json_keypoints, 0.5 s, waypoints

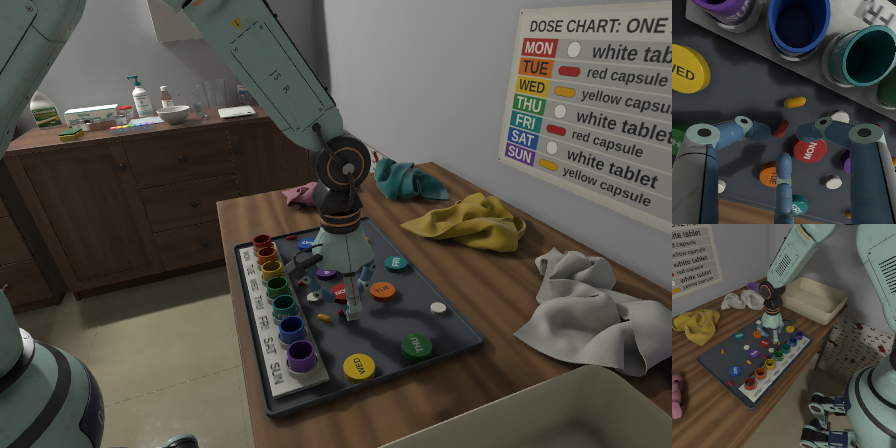R 421 -107 806, 0 0 -100, 35 94 0, 33, tips 0 -25 133, 21 12 132, -21 12 132. Camera 157 -511 1220, 47 74 -48, 83 -56 -6
{"arm": {"points": [421.0, -107.6, 925.8, 411.3, -131.8, 805.8, 429.9, -82.5, 805.9], "thumb": [0.0, -24.6, 132.5], "index": [20.9, 11.9, 132.5], "middle": [-21.3, 11.9, 132.4]}}

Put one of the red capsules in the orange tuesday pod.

{"arm": {"points": [420.4, -105.8, 917.3, 412.1, -127.2, 797.3, 428.3, -84.2, 797.3], "thumb": [0.0, -20.6, 131.5], "index": [16.9, 9.9, 130.4], "middle": [-17.3, 9.9, 130.4]}}
